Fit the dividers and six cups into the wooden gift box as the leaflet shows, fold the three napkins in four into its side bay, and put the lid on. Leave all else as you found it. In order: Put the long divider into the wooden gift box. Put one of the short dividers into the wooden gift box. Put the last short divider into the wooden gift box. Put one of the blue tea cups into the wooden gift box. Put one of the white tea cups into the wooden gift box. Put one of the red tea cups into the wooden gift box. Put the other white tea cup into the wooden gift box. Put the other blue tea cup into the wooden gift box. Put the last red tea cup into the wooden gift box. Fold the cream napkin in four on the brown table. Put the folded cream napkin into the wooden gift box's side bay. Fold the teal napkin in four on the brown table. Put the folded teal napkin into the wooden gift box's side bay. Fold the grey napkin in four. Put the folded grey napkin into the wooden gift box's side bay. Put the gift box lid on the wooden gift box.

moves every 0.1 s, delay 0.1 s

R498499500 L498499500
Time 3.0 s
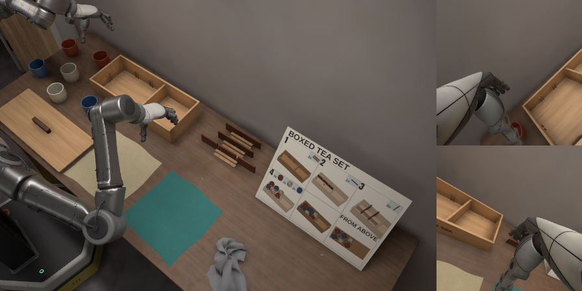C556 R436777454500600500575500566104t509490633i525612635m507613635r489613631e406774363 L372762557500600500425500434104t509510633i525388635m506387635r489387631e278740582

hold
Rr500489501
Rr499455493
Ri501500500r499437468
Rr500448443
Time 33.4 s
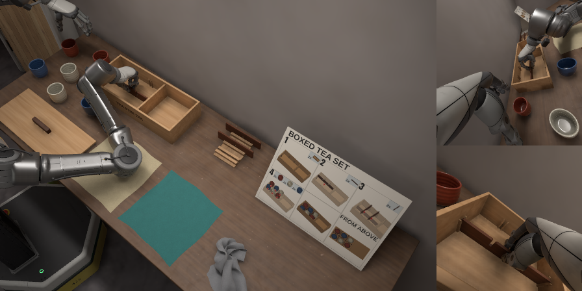C556 R396814534503600503560496580002t517541634i525558635m507558635r489546560e407800434 L341774577500600500401500515104t509510633i525388635m506387635r489387631e234753590

Rt495511496
Rt495511496
Rt495511496i500496499
Rt495511496
Rt495511496
Rt496509497i499496499m499495498
Rt498504499i499499499m500498499
Rt500499500i499500500m500501500
Ri500501500
Rt500499500m500501500
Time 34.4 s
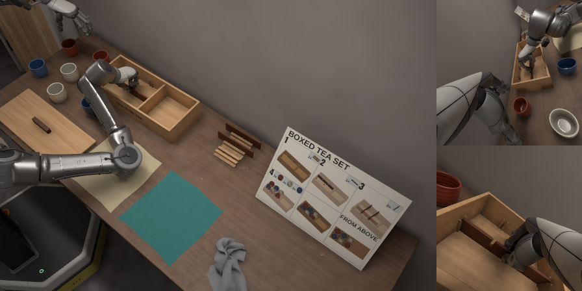C556 R396814534503600503560496580005t517539634i526560636m507559635r489546560e406800434 L341774577500600500401500515104t509510633i525388635m506387635r489387631e234753590

Ri500501500m500501500
Rt500498500i500503500m500502500
Rt499494500i500507500m500507500r500499502
Rt499491500i500510500m500510500r500499506
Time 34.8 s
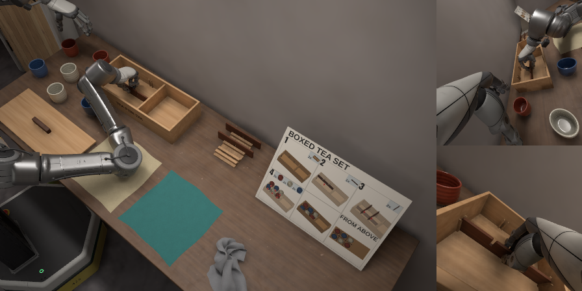C556 R396814534503600503560496580010t516537634i526563636m507562635r489546560e406800434 L341774577500600500401500515104t509510633i525388635m506387635r489387631e233753590

Rt498490500i500511500m500511500r500497507
Rt499494500i500507500r500498507
Rm499504500r500499505
hold
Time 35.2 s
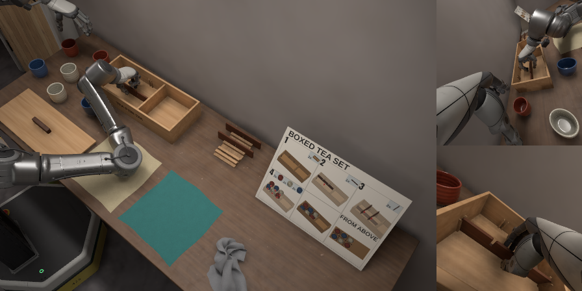C556 R396814534503600503560496580030t515528634i526573636m507573635r489543569e406800434 L341774577500600500401500515104t509510633i525388635m506387635r489387631e233753590

Rr500500502
hold
hold
R500493499
R500485499
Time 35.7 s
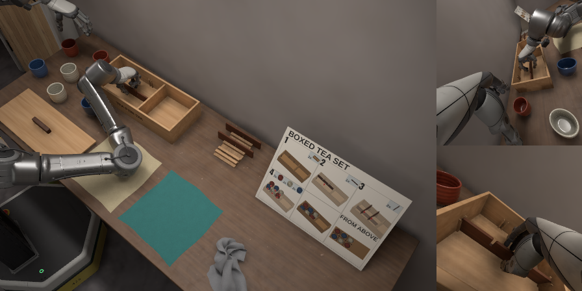C556 R396813534503600503560496580030t515527634i526574636m507574635r489543571e407799435 L341774577500600500401500515104t509510633i525388635m506387635r489387631e233753590

R499476499
R499469499
R501465498e505477507
R503465497
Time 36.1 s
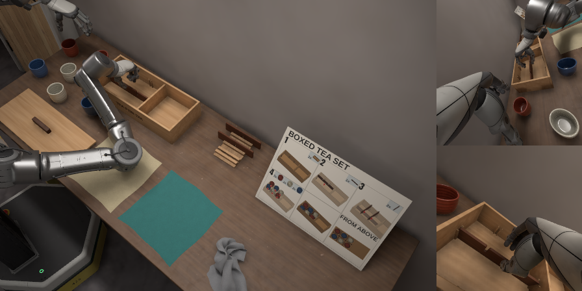C556 R396799534503600503560496580030t515527634i526574636m507574635r489543571e408792437 L341774577500600500401500515104t509510633i525388635m506387635r489387631e233753590

R507468494
R513475491
R520483487
R525490483
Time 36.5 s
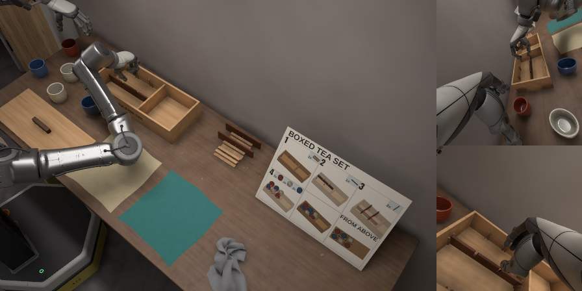C556 R402790531503600503560496580030t515527634i526574636m507574635r489543571e411785435 L341774577500600500401501515104t509510633i525388635m506387635r489387631e233753590

R529495480
R532497479499500501500
R533499478
R533499478 L499499499
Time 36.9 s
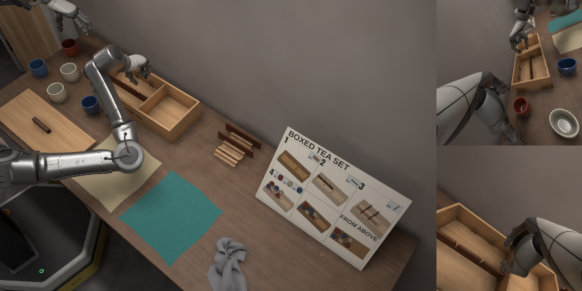C556 R415789522502600502559498580030t515527634i526574636m507574635r489543571e413784425 L341774577501600500401501515104t509510633i525388635m506387635r489387631e233753590

R533499478
R532499479
R533499479
R533499479
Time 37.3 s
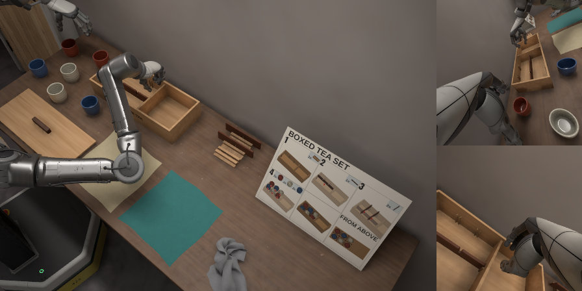C556 R431789512501600502559498580030t515527634i526574636m507574635r489543571e415784414 L340774577500600500401501515104t509510633i525388635m506387635r489387631e233753590

R532499478
R532499478499501500500
R532499479
R532499479
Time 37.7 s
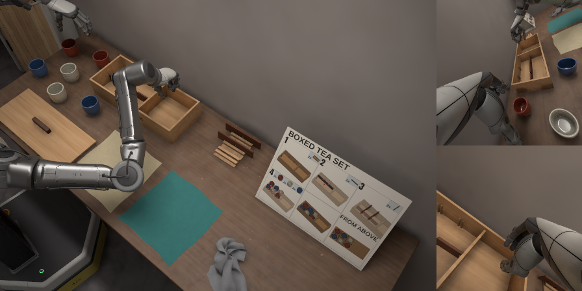C556 R444789504501600501560499580030t515527634i526574636m507574635r489543571e415782407 L341774577500600500401500515104t509510633i525388635m506387635r489387631e233753590

R533499479
R532498479
R532499479500500500500
R532499479
